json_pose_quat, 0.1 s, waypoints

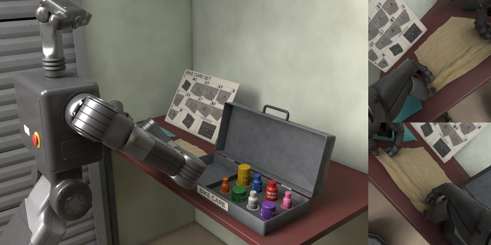R 417 55 16, 0 0 -100, 96 27 0, 18, tips 15 29 125, 24 63 125, 7 61 126, -10 40 66, -22 39 59. L 432 264 15, 0 0 -100, -99 15 0, 18, tips 14 -28 125, 24 -62 126, 6 -61 125, -10 -40 66, -22 -39 60. Base. Camera -392 -1177 736, 56 76 -34, 80 -60 -2
{"right": {"position": [0.417, 0.055, 0.016], "rotation": [0.001, -0.606, -0.796, 0.001], "gripper": 0.018, "thumb": [0.015, 0.029, 0.125], "index": [0.024, 0.063, 0.125], "middle": [0.007, 0.061, 0.126], "ring": [-0.010, 0.040, 0.066], "little": [-0.022, 0.039, 0.059]}, "left": {"position": [0.432, 0.264, 0.015], "rotation": [0.000, 0.652, -0.759, 0.001], "gripper": 0.018, "thumb": [0.014, -0.028, 0.125], "index": [0.024, -0.062, 0.126], "middle": [0.006, -0.061, 0.125], "ring": [-0.010, -0.040, 0.066], "little": [-0.022, -0.039, 0.060]}, "base": [0.000, 0.000, 0.000]}

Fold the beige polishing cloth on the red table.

{"right": {"position": [0.417, 0.055, 0.012], "rotation": [0.001, -0.606, -0.795, 0.003], "gripper": 0.007, "thumb": [0.015, 0.036, 0.124], "index": [0.024, 0.059, 0.125], "middle": [0.007, 0.055, 0.125], "ring": [-0.010, 0.041, 0.066], "little": [-0.021, 0.039, 0.059]}, "left": {"position": [0.432, 0.265, 0.011], "rotation": [0.003, 0.652, -0.758, 0.001], "gripper": 0.006, "thumb": [0.015, -0.035, 0.124], "index": [0.024, -0.056, 0.126], "middle": [0.006, -0.056, 0.125], "ring": [-0.010, -0.040, 0.067], "little": [-0.021, -0.039, 0.060]}}
